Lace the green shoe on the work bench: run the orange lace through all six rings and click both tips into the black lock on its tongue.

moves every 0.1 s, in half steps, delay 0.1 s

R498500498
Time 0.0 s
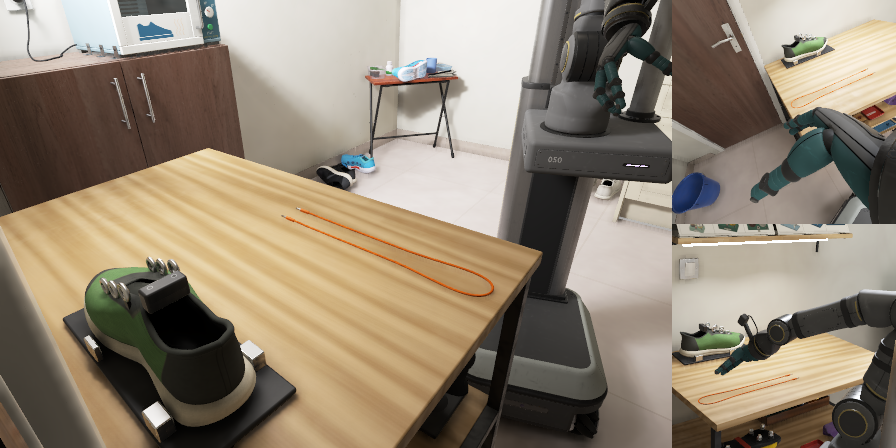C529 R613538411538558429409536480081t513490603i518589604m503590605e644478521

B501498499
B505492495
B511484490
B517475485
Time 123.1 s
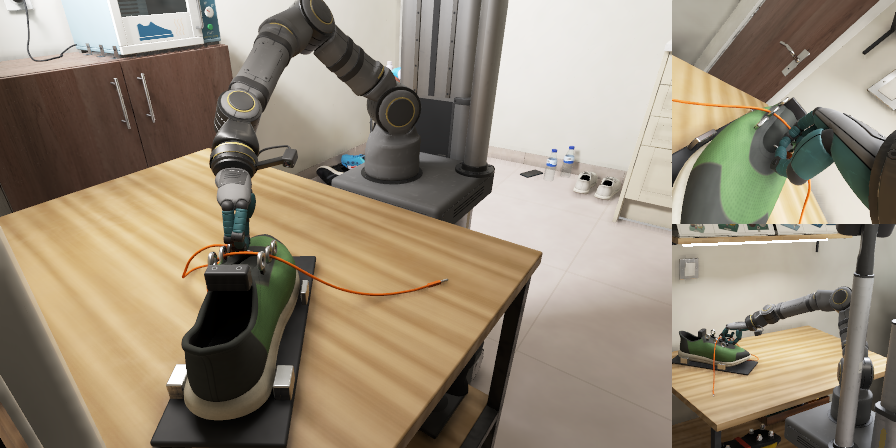C529 R467576368501593463505463407000t515532590i516544592m506537553e486517480

Rt500499500i500501500
Rt500498500i500502500
Rt500497500i500503500
Rt500495500i499507500m500500502
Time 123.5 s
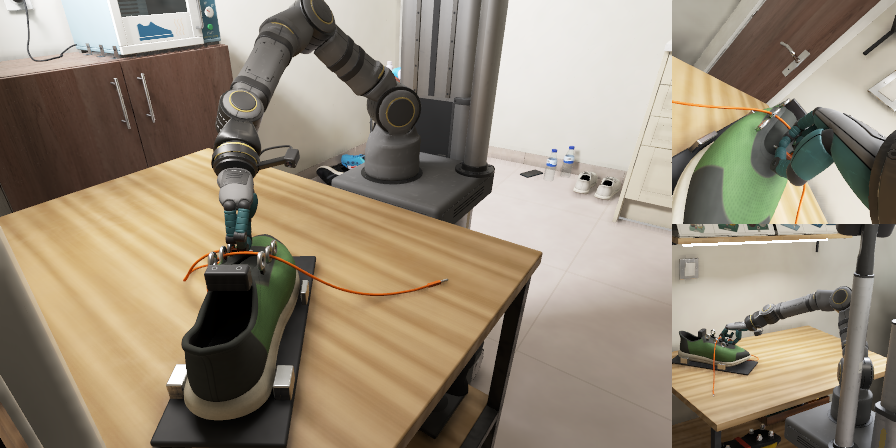C529 R468576368501593463505463407000t515531590i516545592m506537554e486516480

Ri499507500m500500505
Ri499505500m500500505
Rm500500505
hold
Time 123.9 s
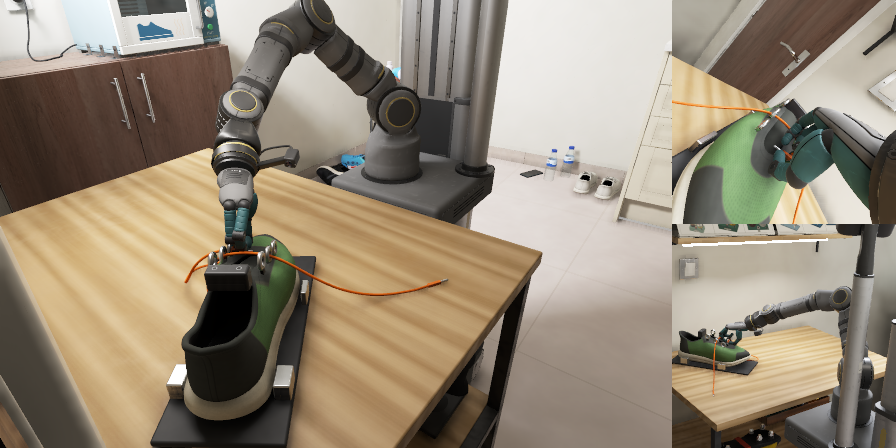C529 R468576368501593463505463407004t515527590i515552592m506536558e486516480

Rm499500503
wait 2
R498498500499500506500
R496498500499500514500
R494498501498500522500
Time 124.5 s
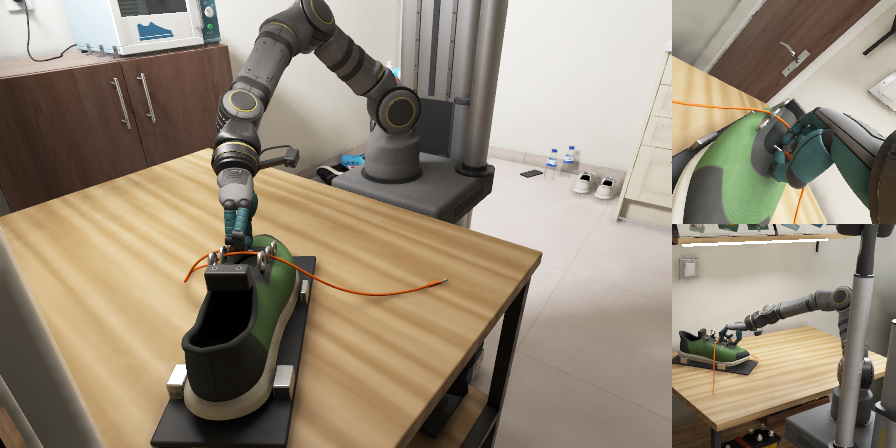C529 R468576368500593463505463407005t515526590i515552592m505536562e486516480

R492498501499500528500
R492500501499500526500
R494500501498500522500t500502500i500498500
R496502498t500502499i500497498
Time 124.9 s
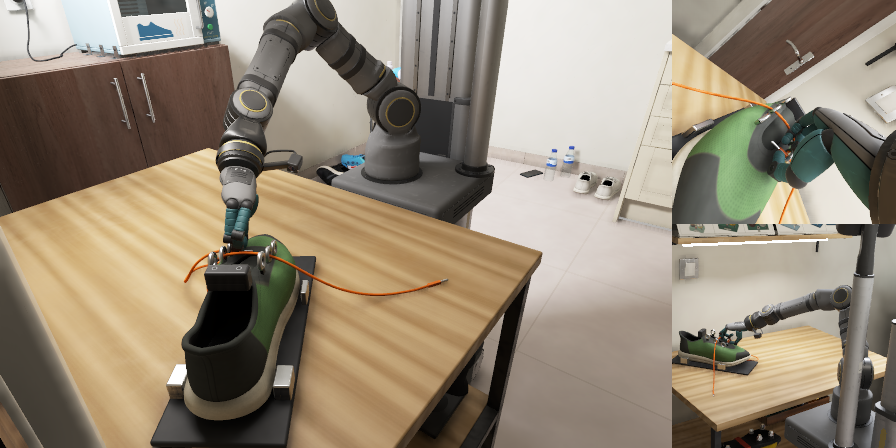C529 R466576368486591462511463408005t515526590i515552592m505536562e488515481

R498502498t500502500i500498499
R498502498t500502499i500497499
Rt500506498i501494498m500500498
R498502500i501494497m501500497
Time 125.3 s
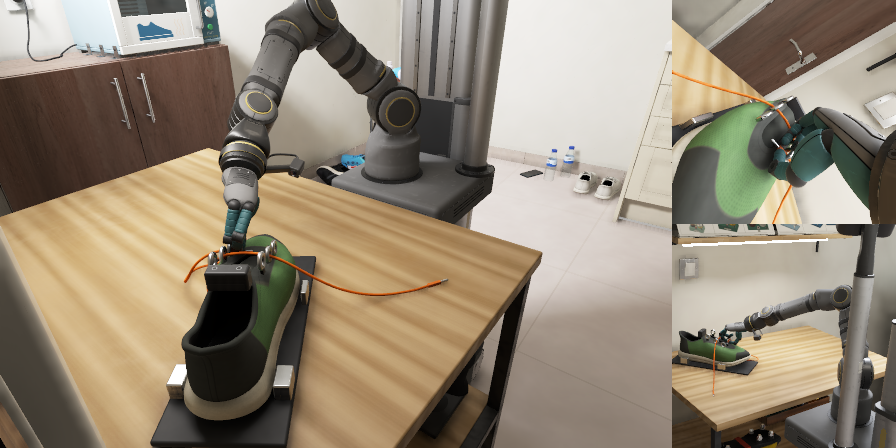C529 R466576368481590461513463408002t515529590i515550591m505536562e488515481

Rt501508496i502492496
Rt501506498i501494498m500500497
Rt501506497i501494498m500500497
Rt501507497
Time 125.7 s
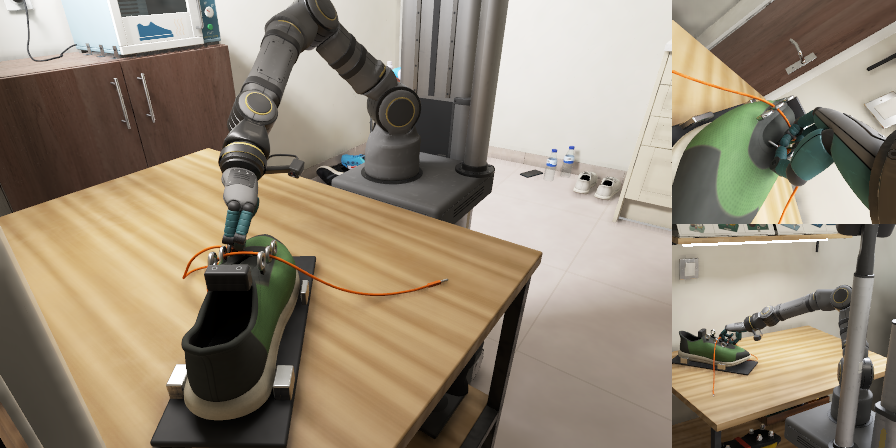C529 R466576368481590461513463408000t515532589i516546590m505536558e488515481

Rt501508496i501493496m500500497
hold
Rt501509496i501492496m500500498
Rt501508496m500501498
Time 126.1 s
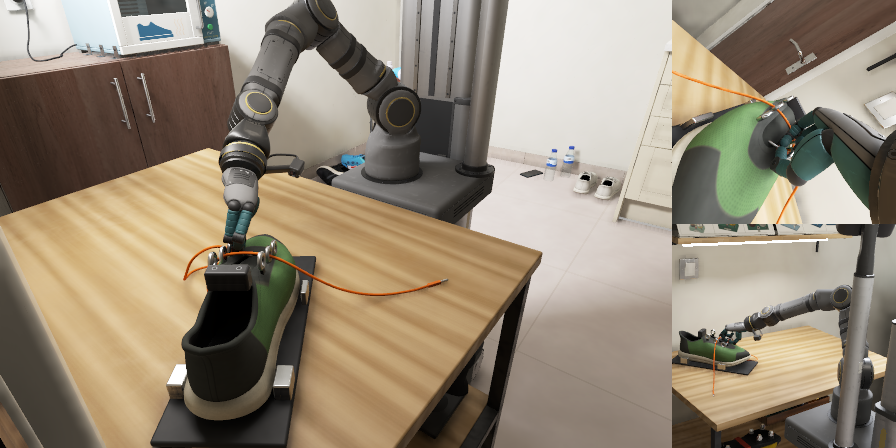C529 R466576368481590461513463408000t515532589i516546590m505536555e488515481

R498502498
Ri501493497
Rt501507497i501494497m500501499
Rt501506497
